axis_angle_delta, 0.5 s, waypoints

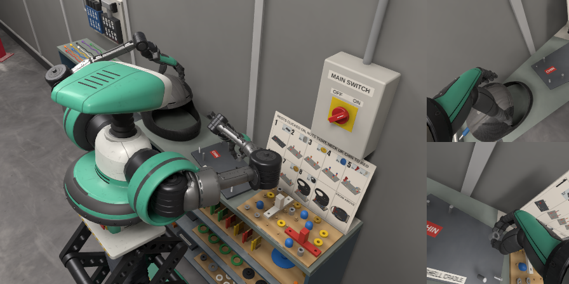R 526 9 106, -1 -1 -100, 96 -27 -1, 14, tips 15 32 124, 24 60 125, 6 60 125, -10 43 56, -22 42 51. L 464 379 311, -1 1 -100, -99 16 1, 96, tips 15 12 123, 21 -106 124, 4 -106 125, -13 -107 122, -28 -104 102. Base. Camera -300 -809 1095, 50 60 -62, 76 -65 0

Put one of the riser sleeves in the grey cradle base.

right position: 5.8 12.5 -1.2; rotation: 0.01 -0.01 1.00 19.1; gripper: 0.0; thumb: 0.1 1.1 -0.3; index: -0.1 -0.6 -0.2; middle: 0.0 -0.5 -0.2; ring: 0.0 -0.1 0.0; little: 0.0 0.0 0.0
left position: 0.0 0.0 0.0
base: 0.0 0.0 0.0
